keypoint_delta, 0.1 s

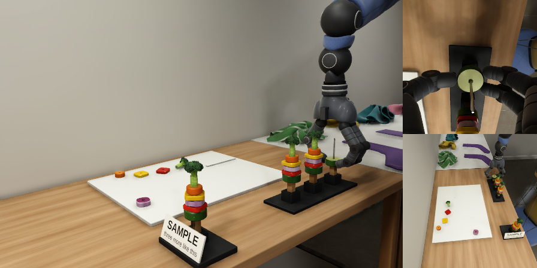R 330 289 899, 2 100 -2, 61 -3 -79, 37, tips 0 -31 158, 15 28 160, -15 28 160. Camera 349, -1 21 98, 100 4 0

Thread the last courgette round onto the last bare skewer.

R500500500494500508506500493t500496500i500505500m500506500
